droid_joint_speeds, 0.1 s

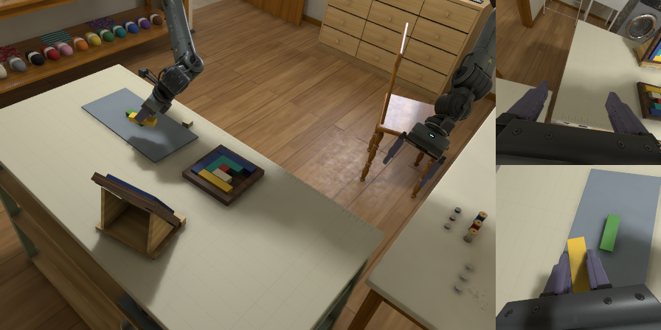R joints -8 36 -46 90 54 -82 -95, 277 -418 100, 2 -60 -80, -100 -4 0, 28. L joints -43 67 -1 108 -8 1 -120, 387 402 251, 68 -36 -64, -36 -92 13, 94. Torso joints 786. Base. Camera 1255 178 939, -72 -16 -68, -30 95 10

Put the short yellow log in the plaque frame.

[0.73, 0.04, -1.33, 0.08, 0.16, -0.10, 0.06, 1.00, 0.01, 0.00, 0.00, -0.01, 0.00, 0.00, 0.00, 0.00, 0.001, 0.000, 0.000, 0.00]
